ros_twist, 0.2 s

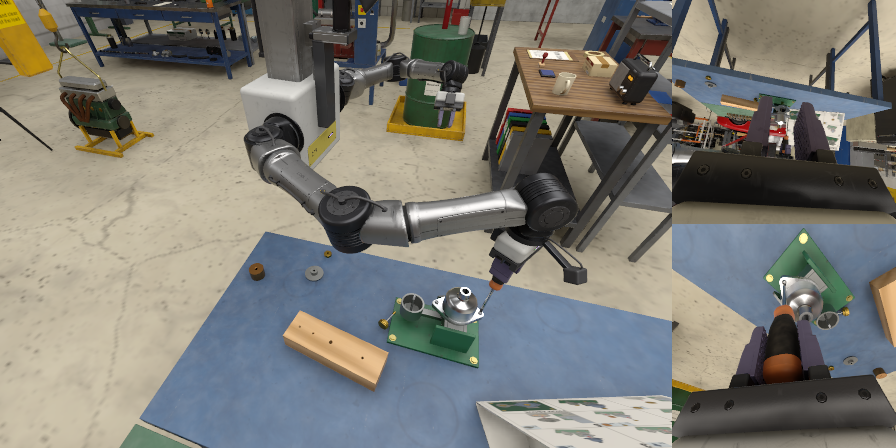R 665 -339 280, 0 0 -100, -49 -87 0, 29. L 433 311 257, 9 -57 -82, 99 17 -1, 26. Base. Camera 526 -836 787, -31 65 -69, 91 41 -2

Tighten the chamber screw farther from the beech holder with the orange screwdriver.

right_twist: {linear: {x: -0.003, y: 0.004, z: 0.000}, angular: {x: 0.00, y: 0.00, z: 2.22}}
right_gripper: {position: 0.000}
left_twist: {linear: {x: 0.000, y: 0.000, z: 0.000}, angular: {x: 0.00, y: 0.00, z: 0.00}}
left_gripper: {position: 0.026}
cmd_vel: {linear: {x: 0.000, y: 0.000}, angular: {z: 0.00}}
